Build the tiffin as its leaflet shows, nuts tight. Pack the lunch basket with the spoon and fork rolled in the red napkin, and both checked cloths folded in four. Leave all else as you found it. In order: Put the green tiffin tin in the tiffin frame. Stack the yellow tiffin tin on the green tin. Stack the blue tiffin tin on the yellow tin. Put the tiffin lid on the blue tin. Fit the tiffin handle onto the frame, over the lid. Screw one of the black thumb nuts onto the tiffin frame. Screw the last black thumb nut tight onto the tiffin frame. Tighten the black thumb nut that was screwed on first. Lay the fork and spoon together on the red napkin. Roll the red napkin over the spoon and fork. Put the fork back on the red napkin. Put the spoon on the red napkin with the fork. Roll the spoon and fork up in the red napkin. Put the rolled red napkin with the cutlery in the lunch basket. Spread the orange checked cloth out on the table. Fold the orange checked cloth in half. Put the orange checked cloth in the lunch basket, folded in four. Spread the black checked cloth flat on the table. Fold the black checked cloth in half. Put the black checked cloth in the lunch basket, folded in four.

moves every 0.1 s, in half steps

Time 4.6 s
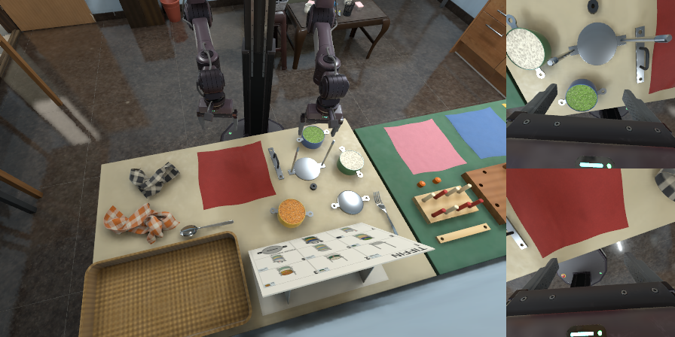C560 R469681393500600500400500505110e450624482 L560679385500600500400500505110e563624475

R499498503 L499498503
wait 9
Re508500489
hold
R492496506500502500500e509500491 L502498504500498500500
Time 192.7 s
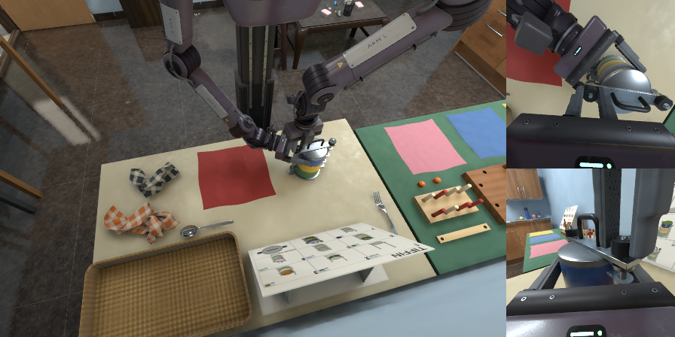C560 R556685368595500470470500405095e445623414 L539675364500600500595500531023e596557370

hold
hold
L499504503500538500500e506510504
L502504504500576500500
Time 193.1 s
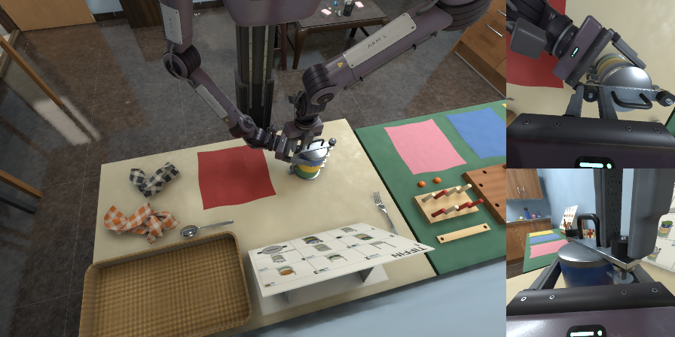C560 R556685368595500470470500405095e445623414 L539675364500600500598500518023e596558370

L502504504500588500500e498506501
L502504504500588500500
L502502504500590500500e501506502
L501502502500590500500e501506502
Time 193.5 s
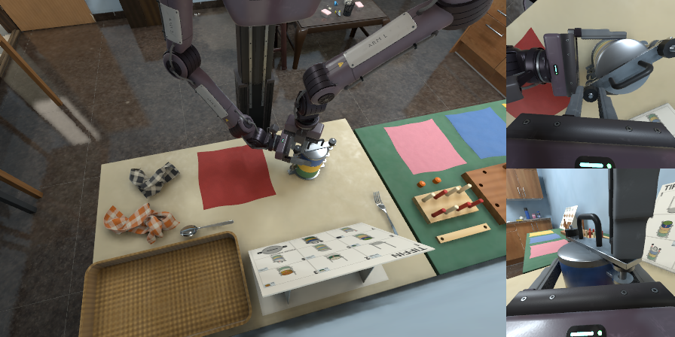C560 R556685368595500470470500405095e445623414 L540675364500600500588500453023e596558370

L501502502500588500500e501506502
L501502502500590500500e497500499
L501502502500590500500e500502500
L501502502500590500500e504508503
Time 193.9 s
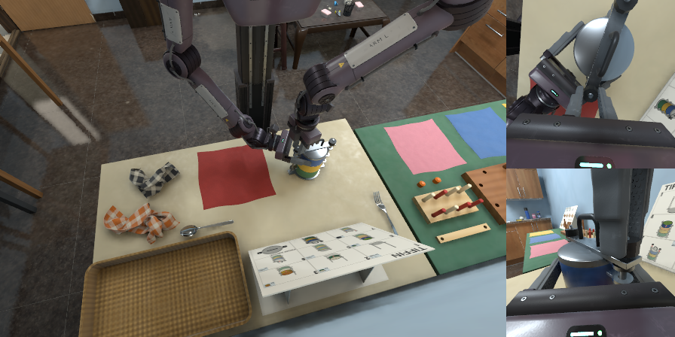C560 R556685368595500470470500405095e445623414 L540675364500600500540500408023e597558370

L501502502500588500500e501506502
L501502502500588500500e497500499
L501502502500590500500e492498497
L501502502500590500500e497500499
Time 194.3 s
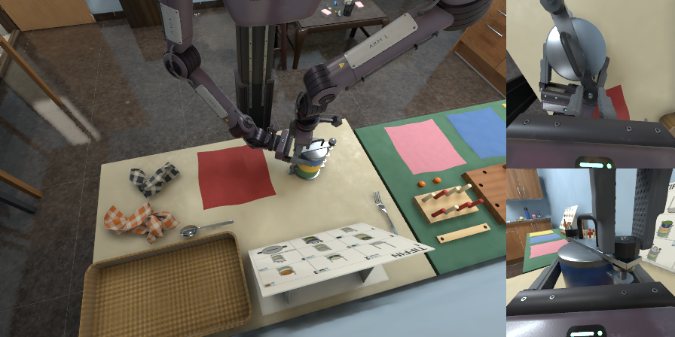C560 R556685368595500470470500405095e445623414 L540675364500600500474500404023e597557370

L501502502500590500500e495498498
L501502502500582500500
L501502502500552500500
hold
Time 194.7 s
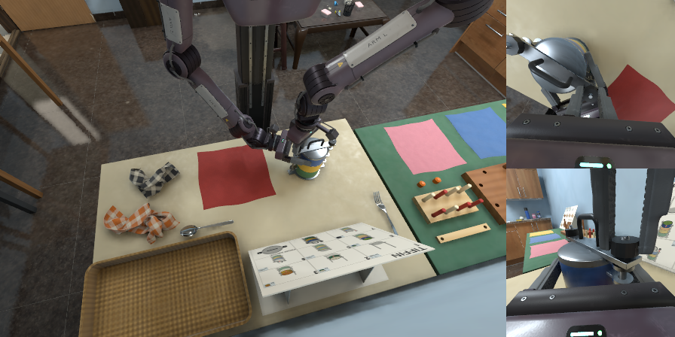C560 R556685368595500470470500405095e445623414 L540675364500600500427500432023e595555369

hold
hold
L501502502499500498510
L501502502499500498509
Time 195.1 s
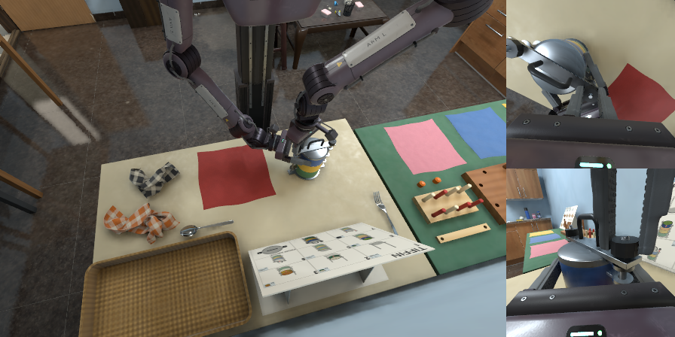C560 R556685368595500470470500405095e445623414 L540675364500600500426500433023e594555369

L501502502500500500500
hold
hold
hold
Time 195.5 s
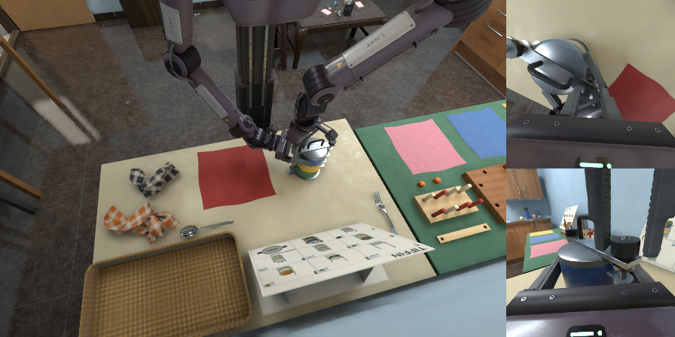C560 R556685368595500470470500405095e445623414 L540675364500600500426500433032e594555369

L499498503
L497496504
L496494504
hold
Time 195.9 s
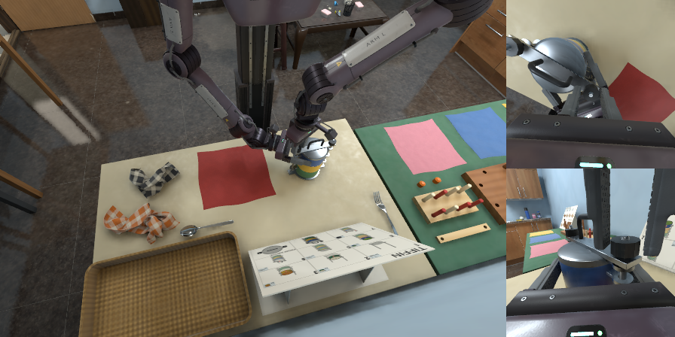C560 R556685368595500470470500405095e445623414 L539674364500600500426500433032e594555369

hold
hold
L500500500500458500500
L501500502500414500500
L502500504500400500500
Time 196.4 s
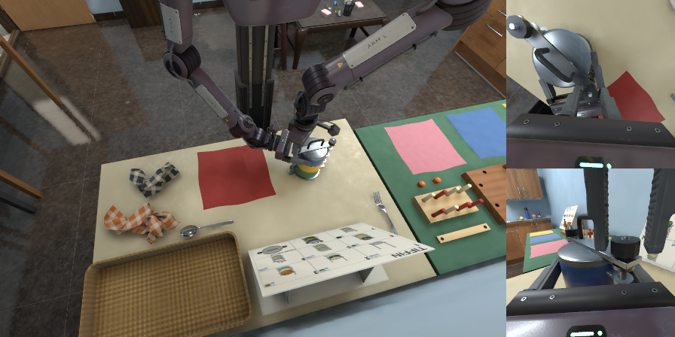C560 R556685368595500470470500405095e445623414 L539674364500600500451500413032e597558370

L501500502500400500500
L499500503500400500500
L499498503499400498500
L499498503499400498500
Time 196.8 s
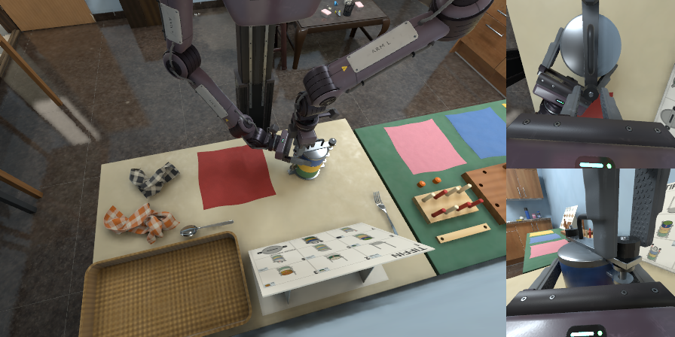C560 R556685368595500470470500405095e445623414 L539674364500600500525500403032e601566374

L498500501498400501500
L501500502498400501500
L501500502500400500500
L499500503500398500500
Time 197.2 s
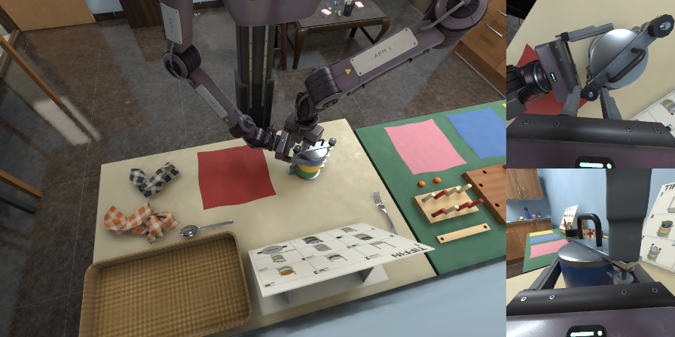C560 R556685368595500470470500405095e445623414 L539674364500600500586500448032e604573378

L499500503500400500500
L498498501499400498500
L498498501499400498500
L499500503498400501500
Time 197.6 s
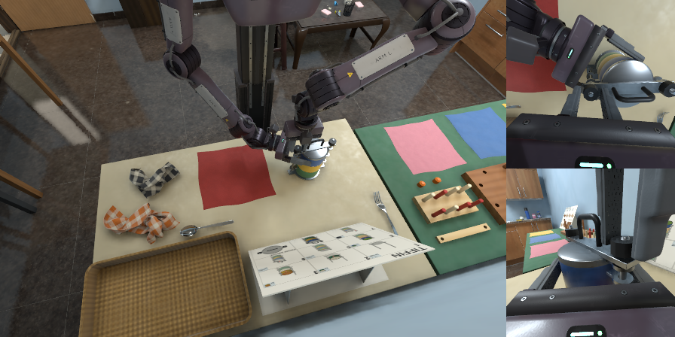C560 R556685368595500470470500405095e445623414 L539674364500600500597500523032e605579381

L501500502498400501500e504518513
L499498503500400500500e499506503
L498498501500400500500e497502499
L498500501500398500500e498498496
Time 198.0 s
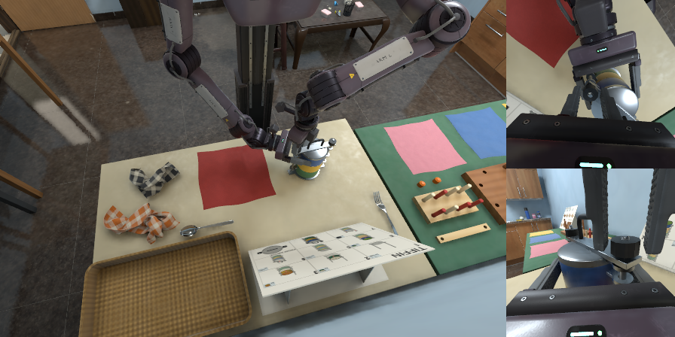C560 R556685368595500470470500405095e445623414 L539674364500600500554500584032e606582383

L501500502500398500500e499498498
L501498502500400500500e499504503
L499498503500400500500e498502501
L499500503500400500500e497500499
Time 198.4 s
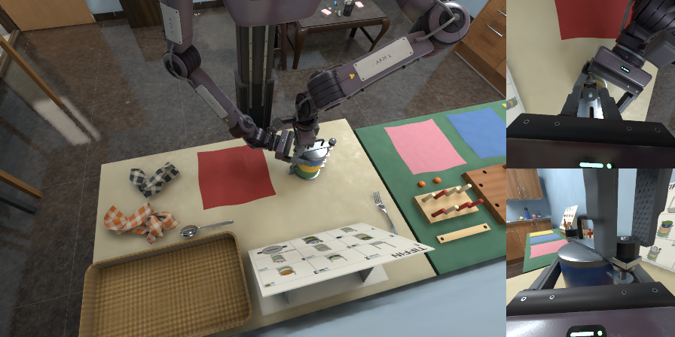C560 R556685368595500470470500405095e445623414 L539674364500600500480500598032e606582383

L501500502500400500500e498496496
L501500502500398500500e499498498
L498498501500398500500e498496496
L499498503500400500500
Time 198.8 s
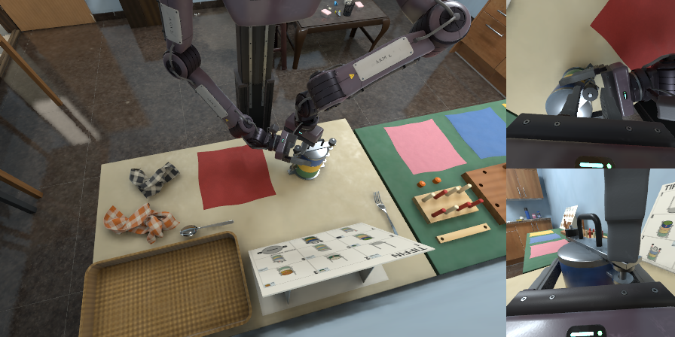C560 R556685368595500470470500405095e445623414 L539675364500600500417500555032e606581383

L499498503500408500500
L501500502500442500500
hold
hold
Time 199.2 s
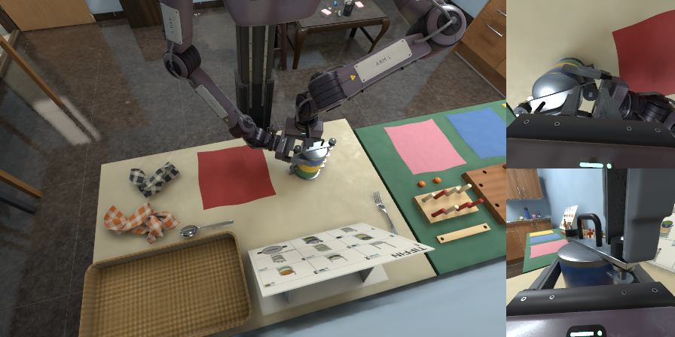C560 R556685368595500470470500405095e445623414 L539675364500600500401500514032e606584385

L499498503499500498500
hold
hold
L498500501500500500468
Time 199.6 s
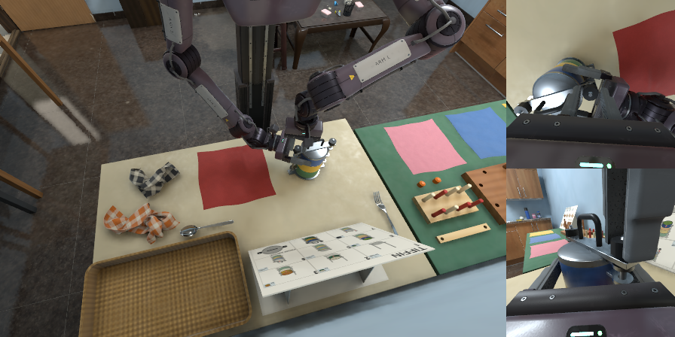C560 R556685368595500470470500405095e445623414 L539674364501600500401501514032e606584385

hold
hold
L501498502
hold
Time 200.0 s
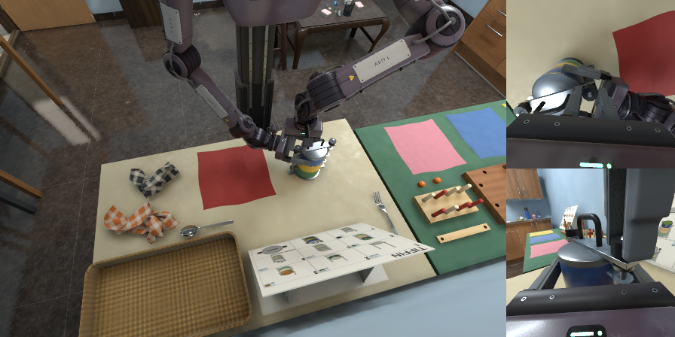C560 R556685368595500470470500405095e445623414 L539675364501600500401501514024e606584385

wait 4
L499500503
hold
hold
L499500503500538500500e500486491
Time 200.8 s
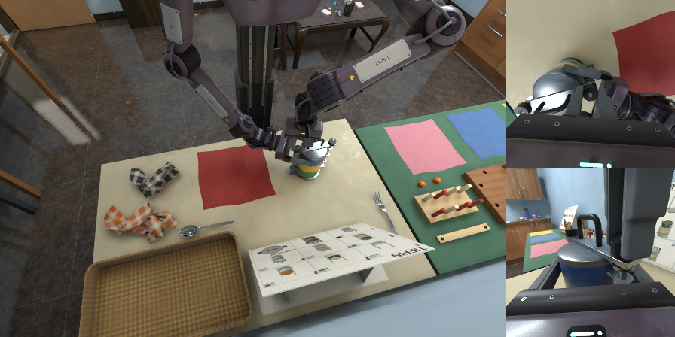C560 R556685368595500470470500405095e445623414 L539675364501600500401501514024e606584385

L499500503500576500500
L499500503500588500500
L499500503500588500500
L499500503500588500500e494474483
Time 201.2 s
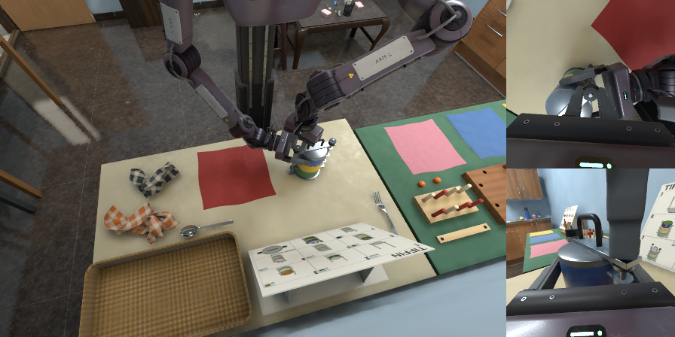C560 R556685368595500470470500405095e445623414 L539675364500600500428501569023e606580382

L499500503502588499500
L499500503502586499500
L499500503500588500500
L499500503500588500500
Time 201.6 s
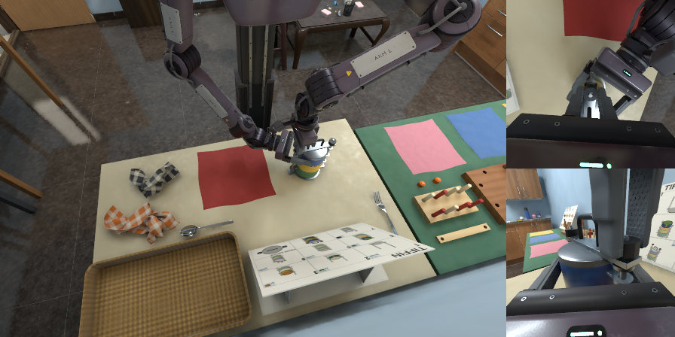C560 R556685368595500470470500405095e445623414 L539675364500600500486501599023e605574379

L499500503502588499500e488472481
L499500503502588499500
L499500503500588500500
L499500503500588500500
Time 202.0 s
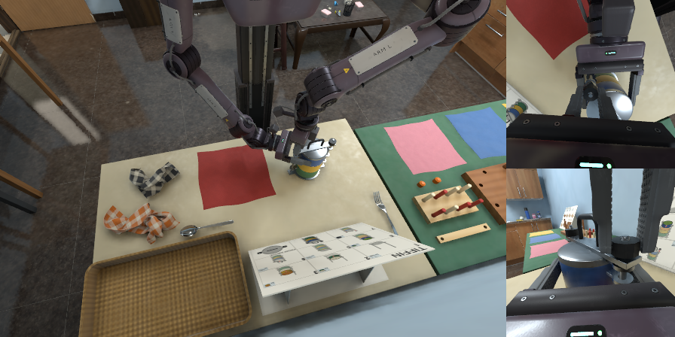C560 R556685368595500470470500405095e445623414 L539675364500600499551500586023e603569375

L499500503502588499500e485470483
L499500503502588499500
L499500503500582500500
L499500503500550500500
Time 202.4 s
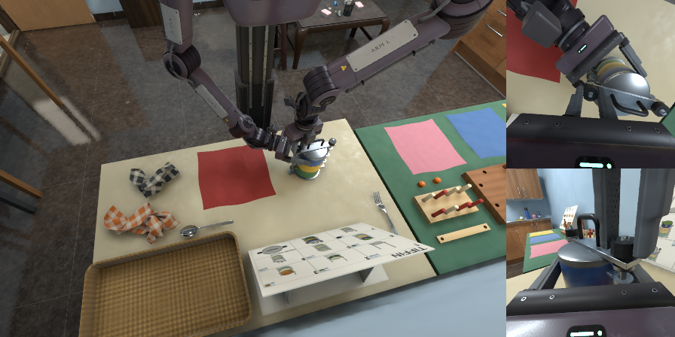C560 R556685368595500470470500405095e445623414 L539675364500600500593500536023e600563372

L499500503500516500500
hold
hold
L499500503500538500500
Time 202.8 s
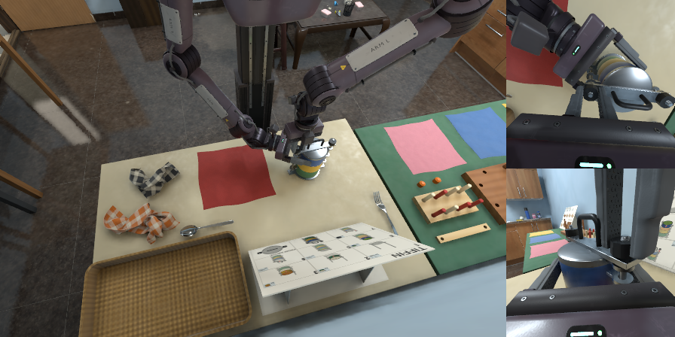C560 R556685368595500470470500405095e445623414 L539675364500600500596500529023e599562372

L499500503500576500500e478474486
L499498503499588498500
L499498503500588500500e491490495
L499498503500586500500e498504501
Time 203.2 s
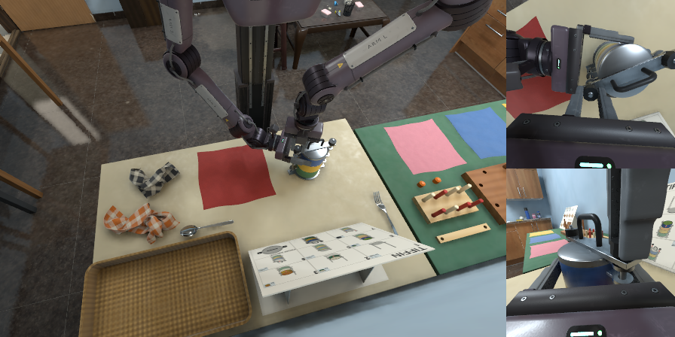C560 R556685368595500470470500405095e445623414 L539675364500600500595500468023e596558370

L499498503500586500500e498506501
L499498503500588500500e497500499
L499498503500588500500e497498499
L499498503500588500500e497498499
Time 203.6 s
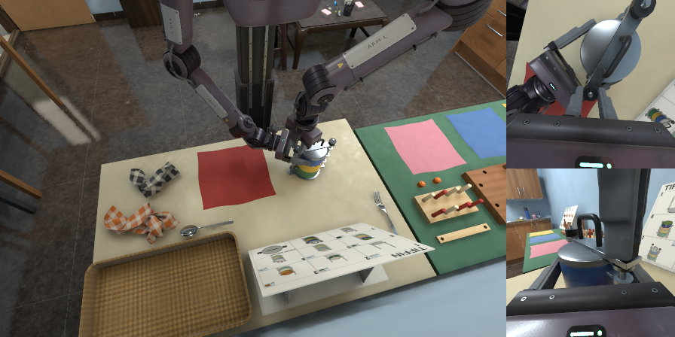C560 R556685368595500470470500405095e445623414 L539675364500600500554500416023e596558370

L499498503500588500500e497498499
L499498503500588500500e504506503
L501498502500588500500e500498500
L501498502502588499500e497500499
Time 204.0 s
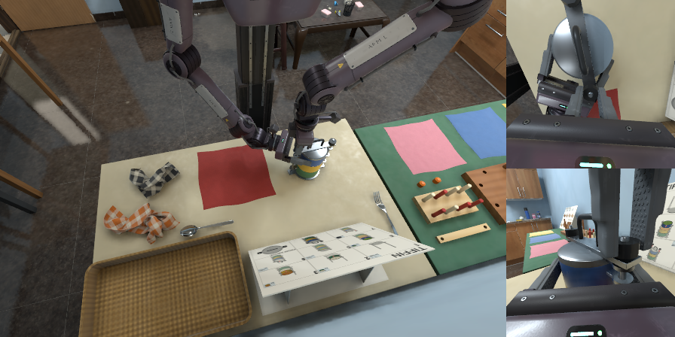C560 R556685368595500470470500405095e445623414 L539675364500600500490500401023e596557370

L501498502502588499500e492498497
L501498502500588500500
L501498502500582500500
L501498502500550500500
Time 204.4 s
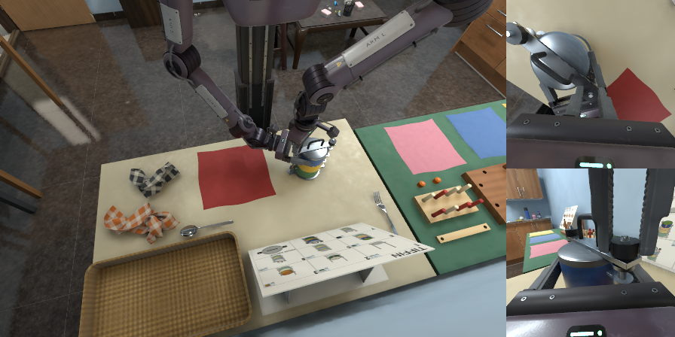C560 R556685368595500470470500405095e445623414 L539675364500600500431500428023e593554368

L501498502500516500500
hold
L501498502500500500500
L501498502500500500510
L501498502500500500509
hold
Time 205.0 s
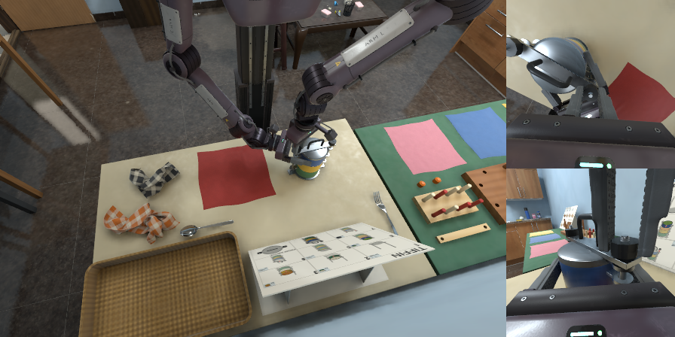C560 R556685368595500470470500405095e445623414 L539675364500600500426500433023e593554368

hold
hold
hold
hold
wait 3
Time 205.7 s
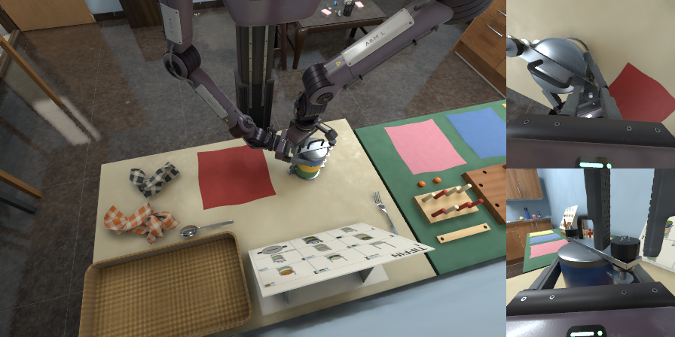C560 R556685368595500470470500405095e445623414 L539675364500600500426500433032e593554368

L498500501499458498500
L498500501499414498500
L501500502500400500500
L502498504498400501500
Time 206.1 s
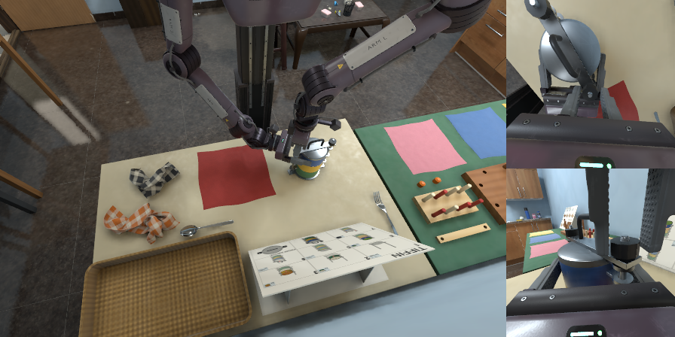C560 R556685368595500470470500405095e445623414 L539675364500600500478500403032e596559370

L500498504498400501500
L499500503500400500500
L500500500500400500500
L500498500500400500500
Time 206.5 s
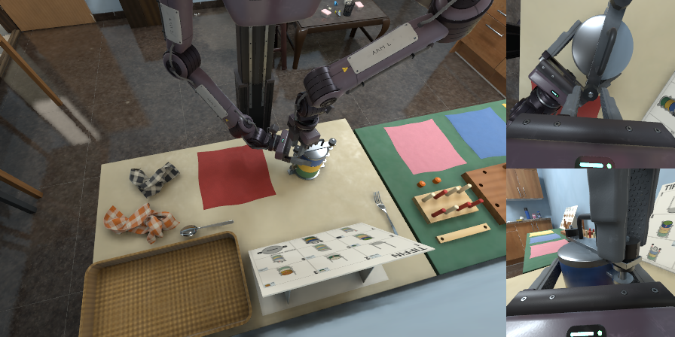C560 R556685368595500470470500405095e445623414 L539675364500600500552500414032e601566374

L499498503499400498500
L499500503499400498500
L499500503498400501500
L500500500498398501500
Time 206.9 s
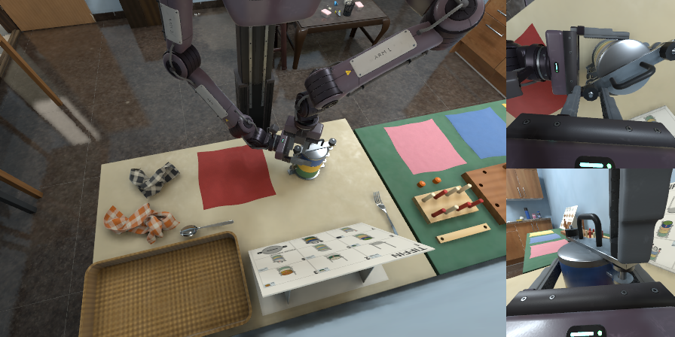C560 R556685368595500470470500405095e445623414 L539675364500600500597500475032e604573378

L499500503500398500500e504524513
L499498503500400500500
L498498501500400500500
L499500503500400500500
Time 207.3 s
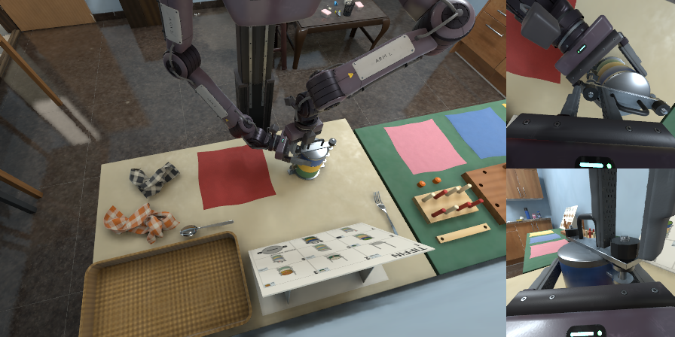C560 R556685368595500470470500405095e445623414 L539675364500600500587500550032e606579381

L499500503499400498500
L501498502499400498500e500508504
L500498500500400500500e500500500
L498498501500400500500e501502502
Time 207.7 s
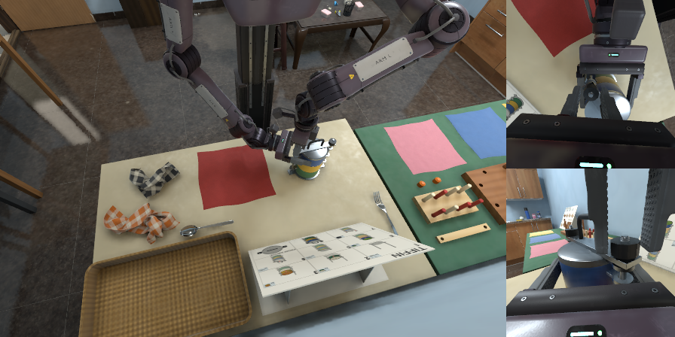C560 R556685368595500470470500405095e445623414 L539675364500600500528500596032e606582383

L499500503500398500500e499500498
L499500503498398501500e500500500
L499498503500400500500e499496498
L501498502500400500500e499498498
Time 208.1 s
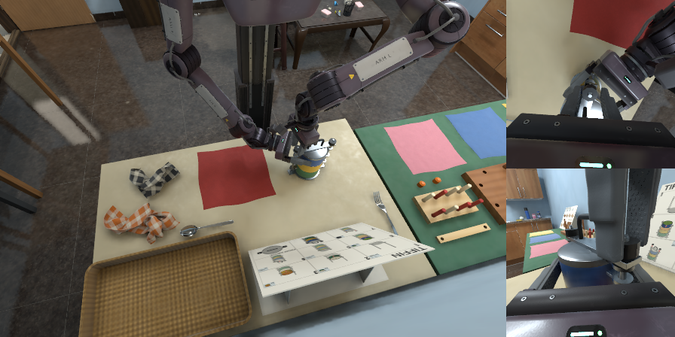C560 R556685368595500470470500405095e445623414 L539675364500600500453500588032e606582383

L500500500500400500500e498498496
L499500503500400500500
L499498503500400500500e497500499
L502500504500406500500e499496498
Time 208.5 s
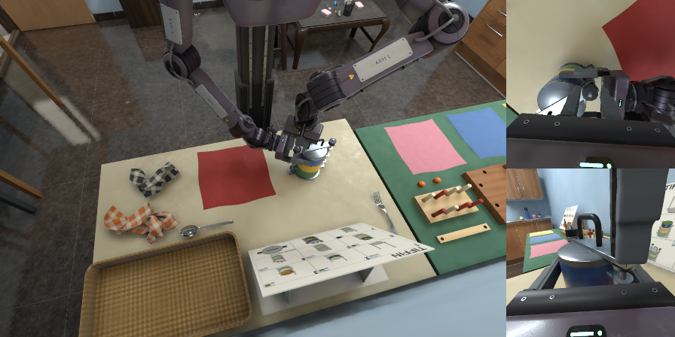C560 R556685368595500470470500405095e445623414 L539675364500600500405500531032e606582383

L500498500500442500500
L499500503500480500500
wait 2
L501498502500500500468
hold
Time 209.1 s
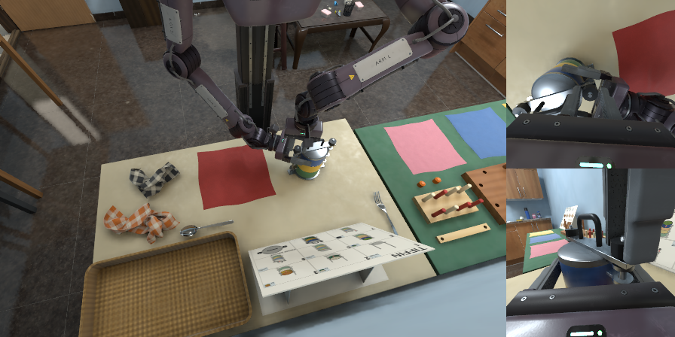C560 R556685368595500470470500405095e445623414 L539675364500600500401500514032e606582384

hold
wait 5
L498500501
hold
hold
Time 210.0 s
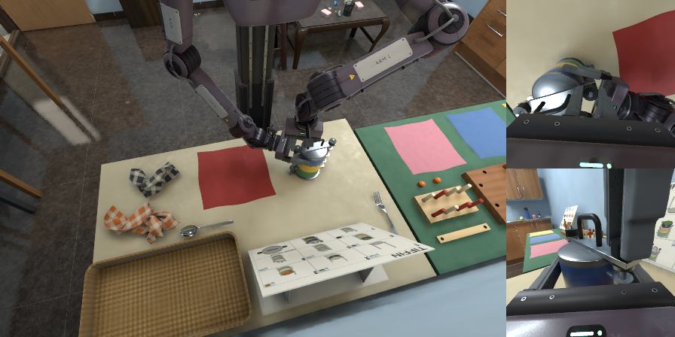C560 R556685368595500470470500405095e445623414 L539675364500600500401500514024e606582384

L498502501500538500500
L498502501500576500500
L498502501500588500500
L498502501500588500500e494474483
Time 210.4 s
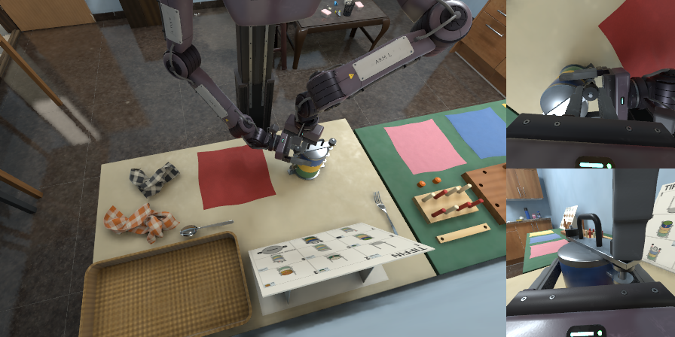C560 R556685368595500470470500405095e445623414 L539675364500600500417500555024e606580382

L498500501500590500500
L498500501500590500500
L498500501500590500500
L498500501500588500500e491474482
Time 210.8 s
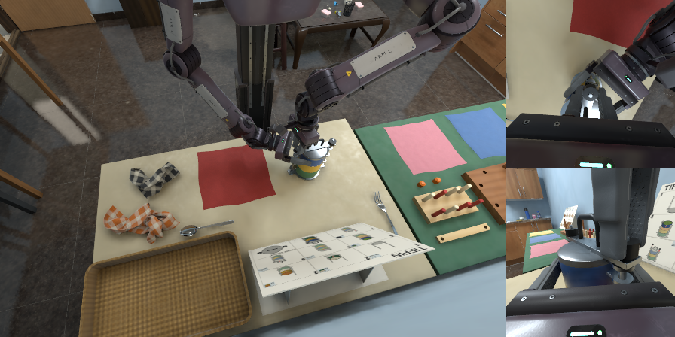C560 R556685368595500470470500405095e446622413 L539675364500600500470500595024e604575379

L498500501500588500500
L498500501500588500500
L498500501500588500500e488474486
L498500501500590500500
